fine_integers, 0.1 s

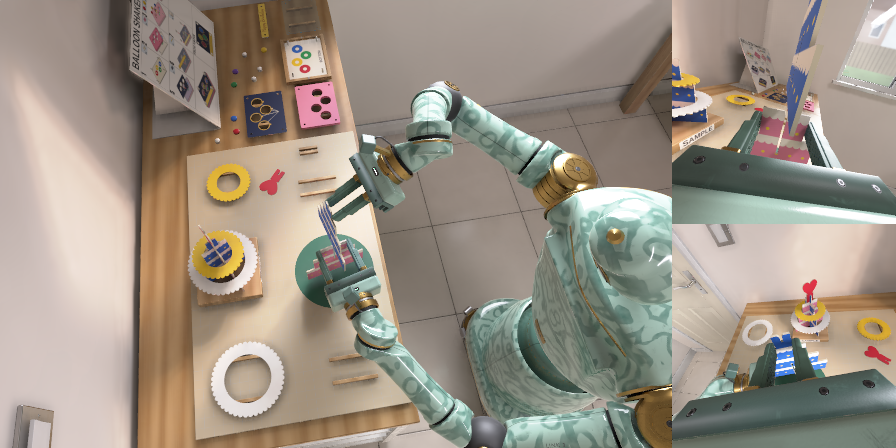R 617 -213 313, 82 19 -53, 23 -97 0, 23. L 627 -206 130, 23 -97 -1, -97 -23 0, 59. Base. Camera 665 221 1128, -5 -44 -90, -99 17 -3
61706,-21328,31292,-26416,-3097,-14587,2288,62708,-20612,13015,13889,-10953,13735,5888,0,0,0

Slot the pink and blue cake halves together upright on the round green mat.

61649,-21353,31017,-26409,-3098,-14592,42,62780,-20627,12840,13886,-10954,13738,4897,-1,-10,-4
